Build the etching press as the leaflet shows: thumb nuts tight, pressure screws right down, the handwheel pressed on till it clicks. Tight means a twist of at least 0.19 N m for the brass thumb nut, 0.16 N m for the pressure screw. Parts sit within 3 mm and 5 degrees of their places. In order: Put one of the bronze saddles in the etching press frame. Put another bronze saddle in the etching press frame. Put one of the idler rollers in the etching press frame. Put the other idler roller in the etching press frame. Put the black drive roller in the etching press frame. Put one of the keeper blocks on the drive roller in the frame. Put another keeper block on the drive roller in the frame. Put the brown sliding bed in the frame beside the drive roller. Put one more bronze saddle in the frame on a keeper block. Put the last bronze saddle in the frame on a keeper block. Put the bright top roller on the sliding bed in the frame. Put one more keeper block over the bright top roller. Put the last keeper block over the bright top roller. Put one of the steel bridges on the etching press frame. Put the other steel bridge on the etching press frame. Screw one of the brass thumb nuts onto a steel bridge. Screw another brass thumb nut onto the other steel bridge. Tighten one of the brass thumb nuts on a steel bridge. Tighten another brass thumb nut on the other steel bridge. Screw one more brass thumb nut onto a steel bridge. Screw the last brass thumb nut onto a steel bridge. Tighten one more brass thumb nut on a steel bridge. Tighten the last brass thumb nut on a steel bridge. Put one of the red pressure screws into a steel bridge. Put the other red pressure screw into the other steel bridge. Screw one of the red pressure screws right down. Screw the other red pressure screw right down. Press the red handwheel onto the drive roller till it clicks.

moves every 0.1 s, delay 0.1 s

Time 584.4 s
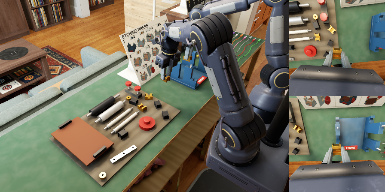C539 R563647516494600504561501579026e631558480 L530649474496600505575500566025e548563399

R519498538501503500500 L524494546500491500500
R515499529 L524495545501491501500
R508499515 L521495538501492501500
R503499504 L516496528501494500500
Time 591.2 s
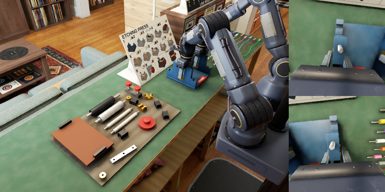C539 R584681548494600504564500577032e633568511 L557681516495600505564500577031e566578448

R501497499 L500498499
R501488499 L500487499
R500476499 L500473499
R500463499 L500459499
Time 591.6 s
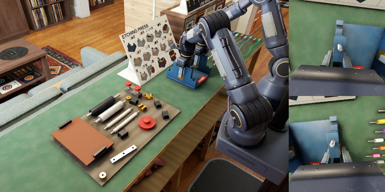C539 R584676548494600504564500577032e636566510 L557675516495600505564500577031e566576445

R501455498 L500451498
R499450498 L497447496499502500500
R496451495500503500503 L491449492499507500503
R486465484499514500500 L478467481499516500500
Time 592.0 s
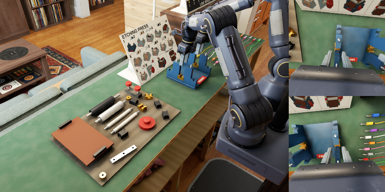C539 R584656548494600505565500576032e644561504 L555654514495600504567500574031e567570438

R474479472498524499500 L464485470498525500500
R466490463498530499495 L456497463497531500500
R465497461498532500500 L456499463498532500495
R466500462498532500500 L458499464498531500500
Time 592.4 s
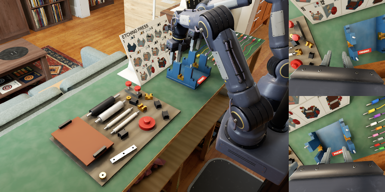C539 R571650534496600504590502543031e637560497 L538650501497600504592502540034e558568425

R466500462498533500500 L458499464498531500500
R465500461498533500500e469507475 L457500465498532500505
R464499461498533500500 L457500464498532500500
R466499462498533500500 L458500464498531500500
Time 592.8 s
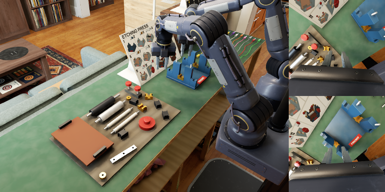C539 R555650518498600502600502496030e624563487 L520650485498600502600502494029e550569415

R466500462498533500500 L458499465499532500500
R466500462499532500500 L458499466499532500500
R466500463499532500500 L458499465498531500500
R472499469499527500500 L465499470499526500500
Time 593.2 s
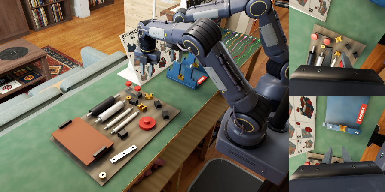C539 R540650501500600501587501450030e612570476 L501650470500600501587501450029e544572406

R481499478499520500500 L475499479499520499500
R491499489499510500500 L487499489499511500500
R498500496
hold
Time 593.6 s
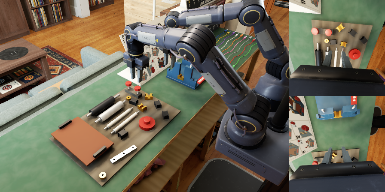C539 R534650495500600500576499435030e608573473 L494650464500600500576500435029e541574404

R502499500500500500500
hold
hold
hold
hold
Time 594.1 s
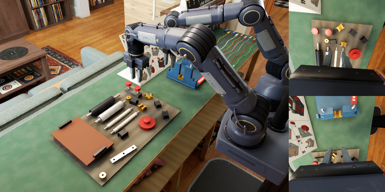C539 R534650495501600500576499435030e607573473 L494650464500600500576500435029e541574404

R502499501
R503499502 L503499501
hold
hold
hold
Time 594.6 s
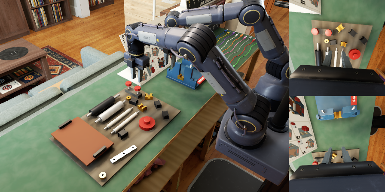C539 R535650496501600500576499435030e608573473 L494650465500600500576500435029e541574404

hold
B500504500
B500514500
B500525501
B499536501
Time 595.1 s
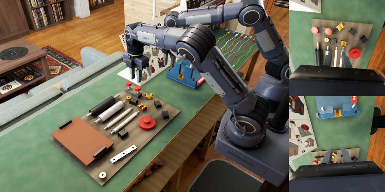C539 R532650492500600499576499435030e604573469 L491650461500600499576500435029e538574400

B499546501
B499555502
B500561502
B500563502
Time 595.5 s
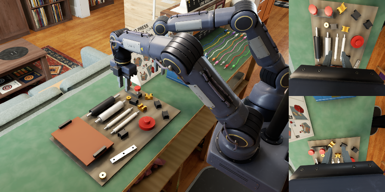C539 R517650474500600500576499436030e589573451 L476650442500600500576500436029e523574382

B499566502
B499566502
B499565502
B499561502
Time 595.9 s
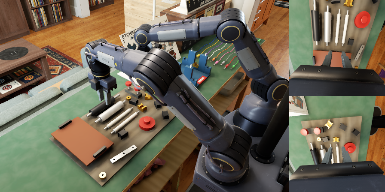C539 R498650451501600500577499436030e571573430 L458650420500600500577500436029e506574360

B499555502
B499547502
B500537501
B500526501
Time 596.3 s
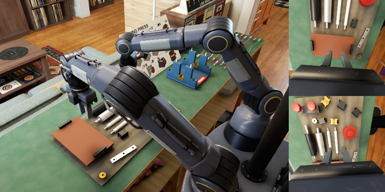C539 R485650435501600500577499436030e558573414 L445650403500600500577500436029e493574344

B500514501
hold
hold
hold
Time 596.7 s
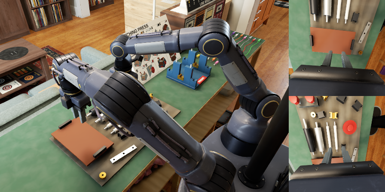C539 R483650432500600500577499436030e556573411 L443650400500600500577500436029e490574341

hold
R500514499 L501499499
R500529501
R499543502500501500500
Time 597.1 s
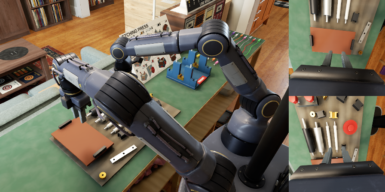C539 R482656432501600500577499436030e554574411 L442650400500600500577500436029e491574341

R499548501
R499542500500501501500
R500532500
R501517500
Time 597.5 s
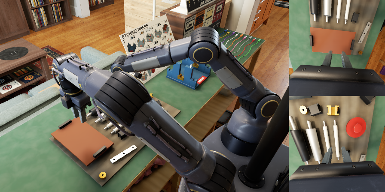C539 R481674432500600500576500435030e548580411 L442650400500600500577500436029e491574341

hold
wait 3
R501499500
R500499500
hold
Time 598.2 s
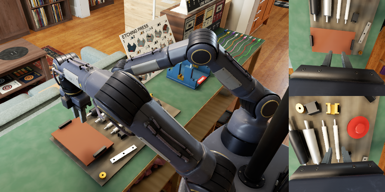C539 R481676432500600500576500435030e548581411 L442650400500600500577500436029e491574341

R501499499
hold
hold
R502510500500500500496
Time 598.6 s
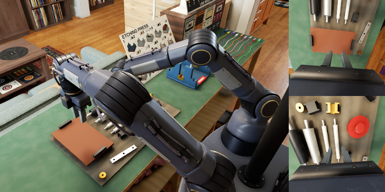C539 R481676432500600500576500435030e548581411 L442650400500600500577500436029e491574341

R502521499
R502524499
R502520499
R502517500
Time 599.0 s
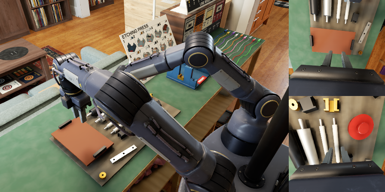C539 R481684432500600500576500435026e545585411 L442650400500600500577500436029e491574341

R501515500
R501509500
hold
hold
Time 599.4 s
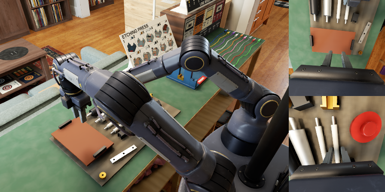C539 R481689432500600500576500435026e543587411 L442650400500600500577500436029e491574341

R501499500501500501474
hold
R501499500500500500500
R502499501
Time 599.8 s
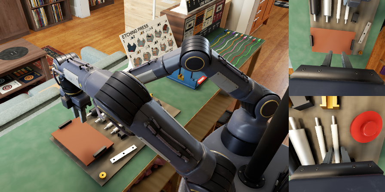C539 R481689432499600501576501435018e543586411 L442650400500600500577500436029e491574341

hold
R502499500
hold
hold
R502487500
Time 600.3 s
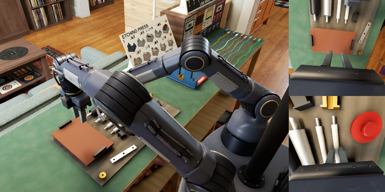C539 R481689432500600500576500435015e543586411 L442650400500600500577500436029e491574341

R502473500
R501459500
R502454501500497500500
R506459506500485500500
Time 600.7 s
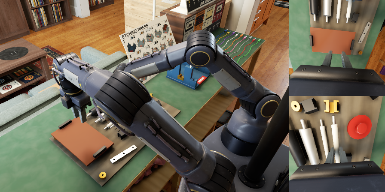C539 R481674432500600500577500437015e549580411 L443650400500600500577500436029e491574341

R511470512500472500500
R513479516500464500500
R514487516500461500500
R514491516500460500500
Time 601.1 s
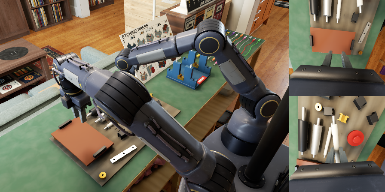C539 R486665438500600500598500481015e555574418 L443650400500600500577500436029e491574341

R515491516500460500500 L502500502
R515491516500461500500 L509503510
R515491516500460500500 L518507521
R514491517500460500500 L526511531
